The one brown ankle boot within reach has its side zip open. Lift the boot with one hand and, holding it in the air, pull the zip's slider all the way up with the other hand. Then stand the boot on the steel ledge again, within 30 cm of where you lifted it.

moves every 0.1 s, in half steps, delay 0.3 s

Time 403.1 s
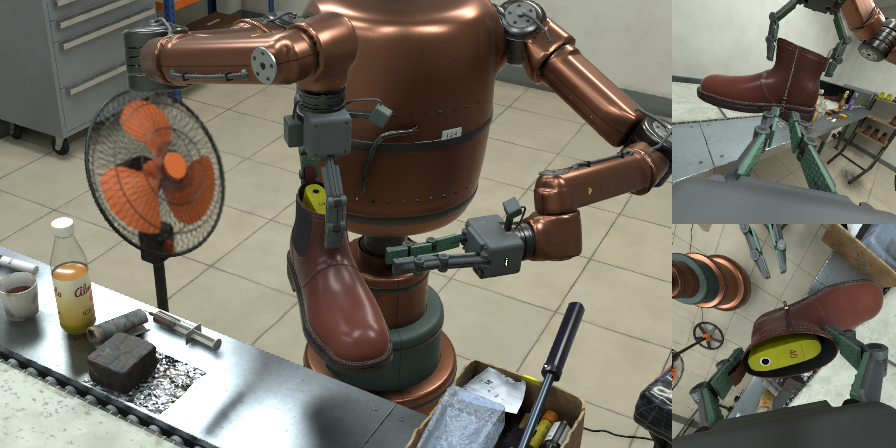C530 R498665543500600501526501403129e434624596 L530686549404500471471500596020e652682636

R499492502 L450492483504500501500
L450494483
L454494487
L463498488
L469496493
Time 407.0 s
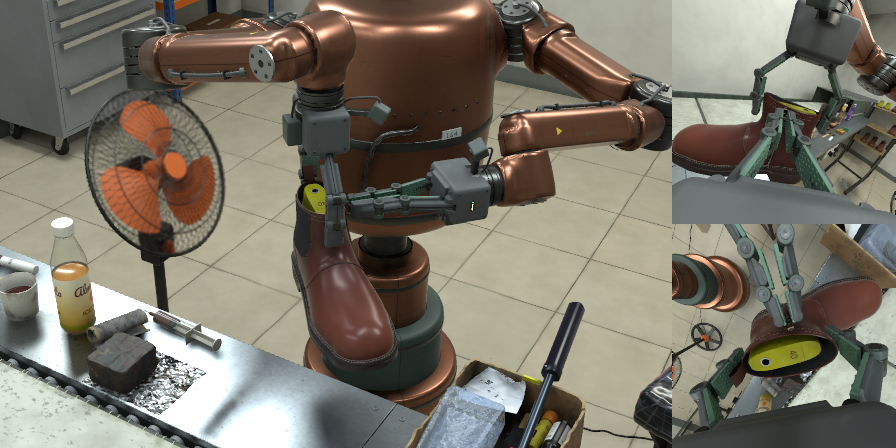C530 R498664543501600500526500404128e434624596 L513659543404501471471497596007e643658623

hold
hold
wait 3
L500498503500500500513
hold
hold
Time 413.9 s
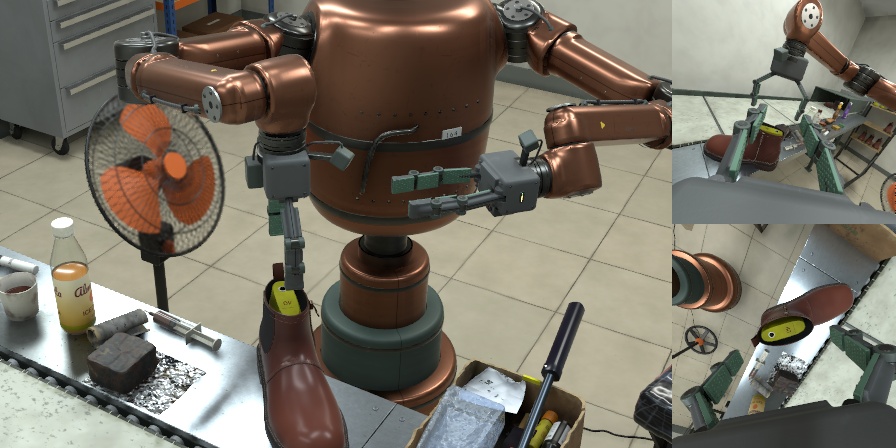C530 R486676532501600499520498402138e430629597 L532658549404500471471497596060e657663634

done
